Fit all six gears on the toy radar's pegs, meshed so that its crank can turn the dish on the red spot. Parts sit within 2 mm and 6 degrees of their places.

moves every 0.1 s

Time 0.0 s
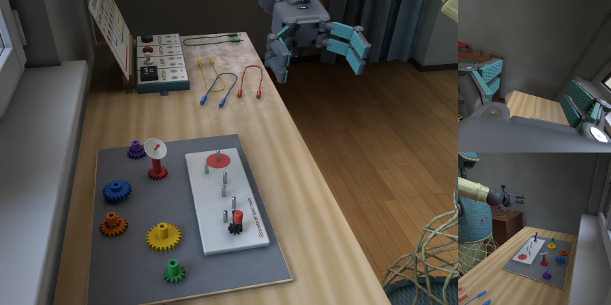C537 R535573396521517404402500479112e579521549

hold
R497503498500501500500
R493507495501502499496
R486513492502506497500
R480519489503511494492
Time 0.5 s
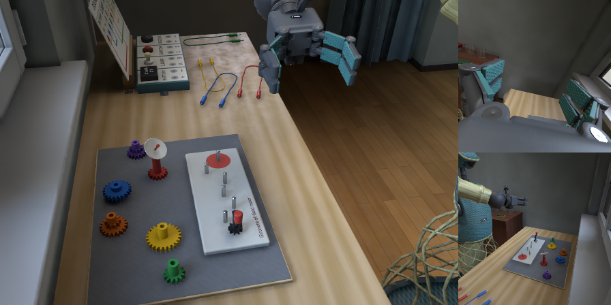C537 R530577394515518403401504485106e577522548

R477521487504514493500
R476522487505515493487
R477521488506516494500
R478521488507517494484
R479520488507517494500
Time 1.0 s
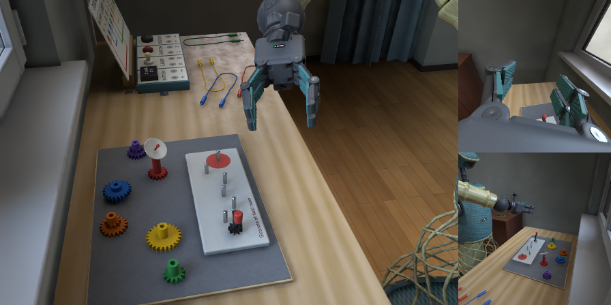C537 R517589387490528405403516515075e569525544

R479520488508516494484
R480519489508516495500
R480518488509516495486
R480518489510515494500
R481517488510514494490
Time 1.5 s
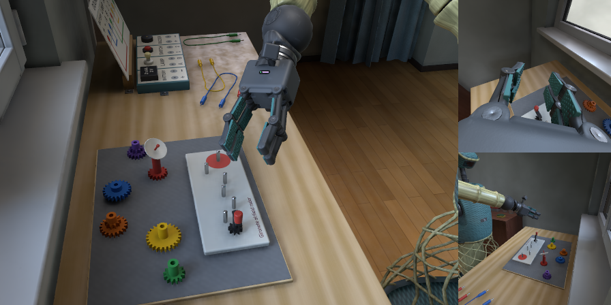C537 R506599381468546417413522545047e558533538

R482517488511514495500
R481517489512513494494
R481517489512513493500
R481516488512513494497
R482517489512512493500
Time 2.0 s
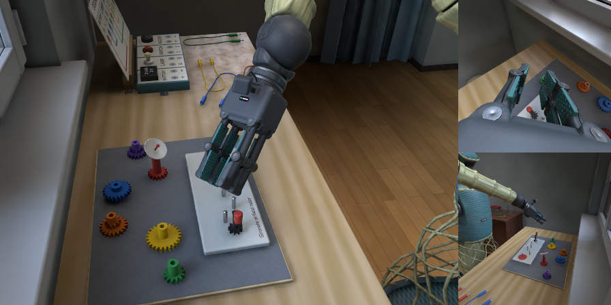C537 R495609374457566438430519569033e552522517

R482517491512512492500
R481516490512512492500
R481517490512511492500
R481518491512511492500
R482519491512511491500
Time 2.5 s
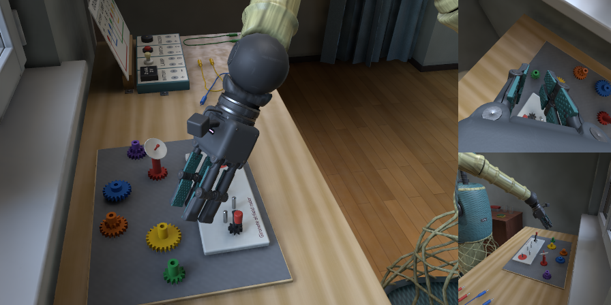C537 R485619369459584465449511585033e548516492

R483519490512511491500
R482520490511511491500
R483521492510509492500
R485520494508508493500
R489517495506506495500
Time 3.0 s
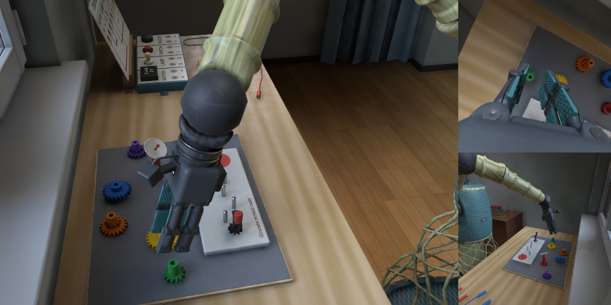C537 R476630365470595487466502594033e539523472

R492512496503503498500
R496507498501501500500
R499502500501501500500
hold
hold
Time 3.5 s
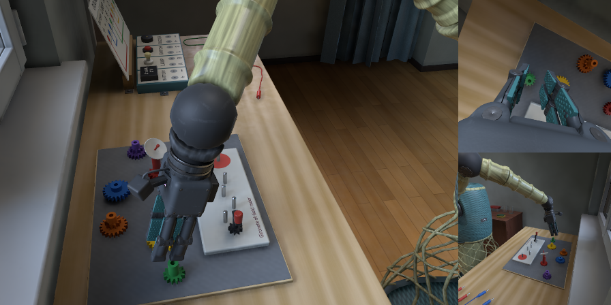C537 R474633364471595491468500595033e537526468

R500501500
R500503499
R499506498
R498510496
R497513495499499500500
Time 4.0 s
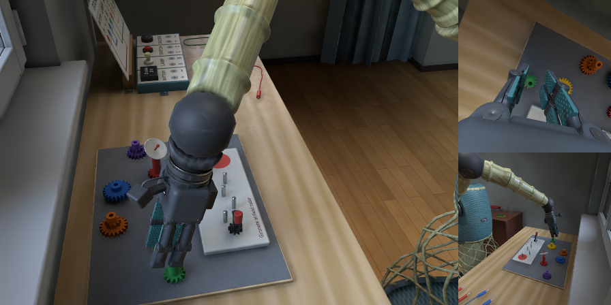C537 R474636363471595491468500595033e536528466

R496514495
R496512496
R498509497
R499505499
R499502500
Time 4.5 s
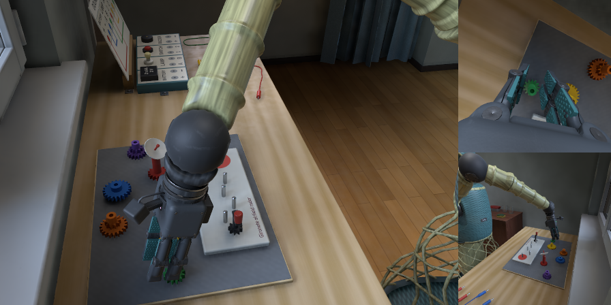C537 R472642361471595490467500594033e534531464

hold
R500500500500500501478
hold
hold
hold
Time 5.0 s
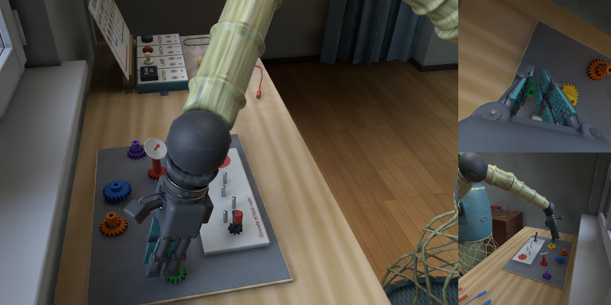C537 R472642361470595490467500594016e534531464

R500498500
R501492501500501499493
R503485504500502500500
R510477514500507500500
R518472525500512500500
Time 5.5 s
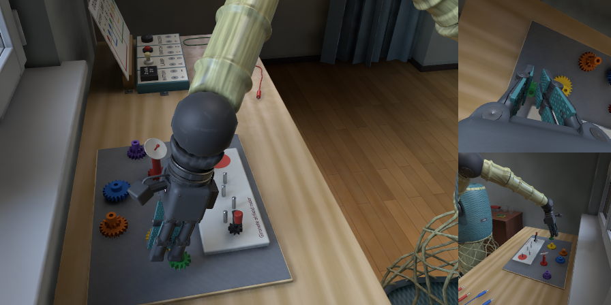C537 R475634366470595492475500597016e537527467

R523472534500515500500e525464518
R526478538500518499500
R527484540501519499500
R526491539501518499500
R523500533500516499500
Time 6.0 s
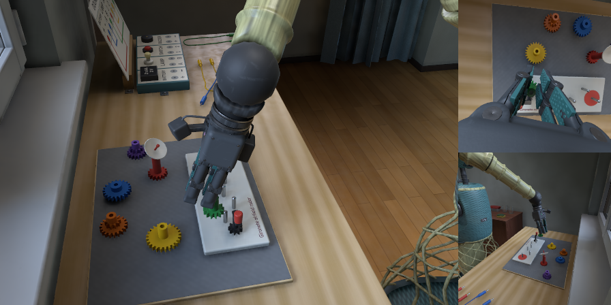C537 R489625386469595501507501600016e551509477

R518509526501512499500
R510513514501507500500
R504512505
R501507501
hold
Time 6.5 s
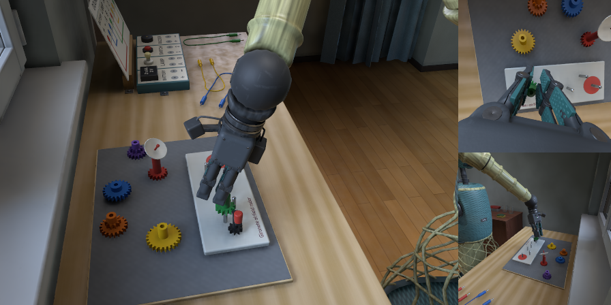C537 R493630392469595504516500599016e553506478

hold
hold
hold
R500500499500497499500
R500501498500493499500
R500501498500492499500
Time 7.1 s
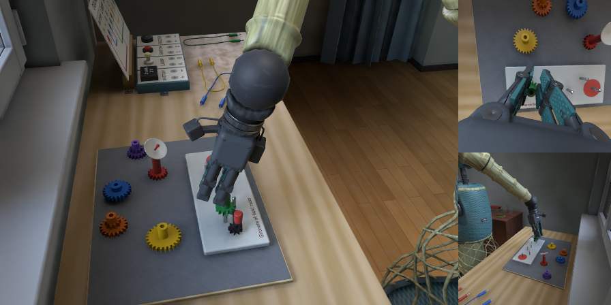C537 R493630391470595503509500600016e552507479

R500501498500491500500
R500501498500491500500
R500502498500492499500
R499503499
R499504500500499500500
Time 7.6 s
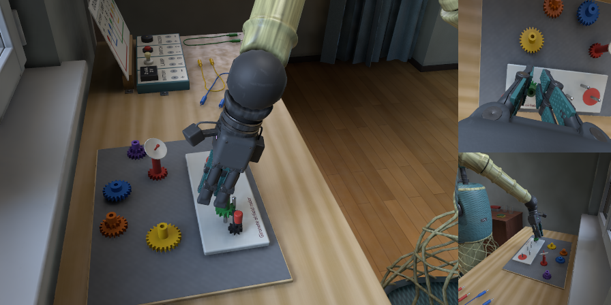C537 R492632391471596499497500600016e550510483

R500504499
R501505499
R501505500
R500505500
R500505500
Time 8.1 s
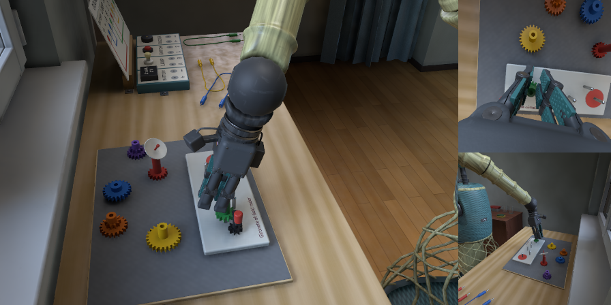C537 R492634390470596499497500600016e550511482

R500506500
R500505500
R500505500
R501505500
R501505500
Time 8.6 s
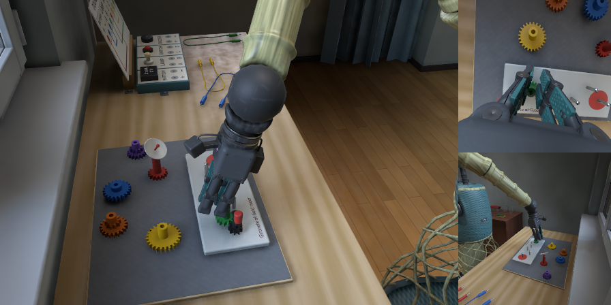C537 R492637391470596499497500600016e549512481

R500505499
R500505499
hold
hold
R500500500
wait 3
R500500500500500500510
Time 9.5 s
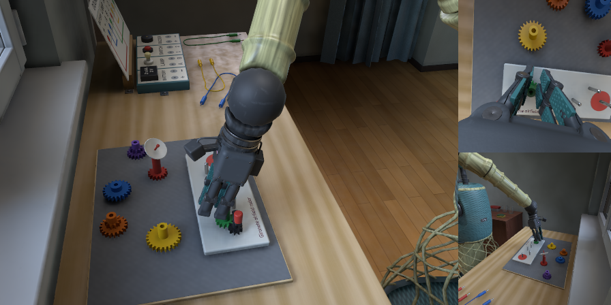C537 R492638391471596499497500600016e548512480

R500500500500500500508
hold
hold
R500498499
R500493500
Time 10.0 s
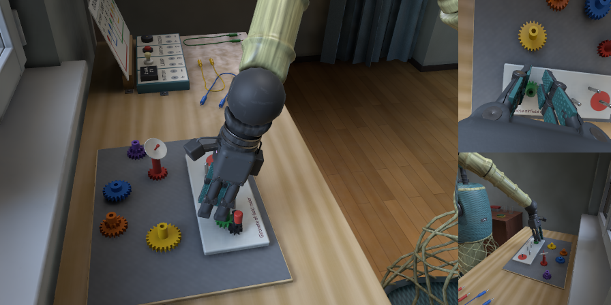C537 R492638390471596499497500600024e548512480

R500487500
R497479500500499501500
R488475500500498503500
R474478500499496506500
R462484500498494509505
